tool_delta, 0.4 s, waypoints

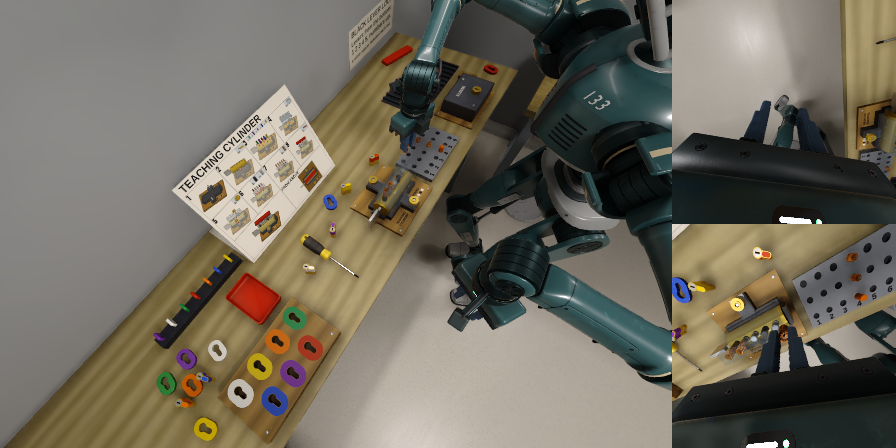R 153 653 588, 1 100 1, 76 -1 65, 12. L 215 607 136, 0 100 0, -44 0 90, 36. Base. Camera 823, -6 88 47, 100 7 0

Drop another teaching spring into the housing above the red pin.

R470433509501500500488 L500500500500500500500 B500500500
